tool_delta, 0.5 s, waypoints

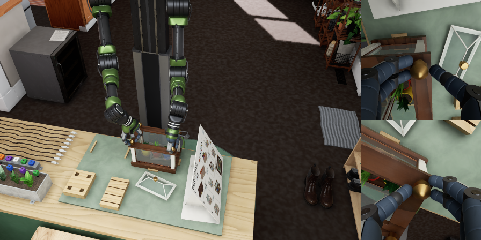R -243 1270 1163, -1 100 0, -94 -1 -34, 23, tips 0 -20 146, 12 19 147, -12 20 147. L -25 1270 1113, 0 100 1, -37 1 -93, 24, tips 0 21 145, 12 -19 147, -12 -20 147. Base. Camera 2301, 1 69 72, 100 -1 0

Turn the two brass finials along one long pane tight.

R500499499500500514479t500517493i500487496m500485495 L500501499499500514480t500491497i500506498m500508498
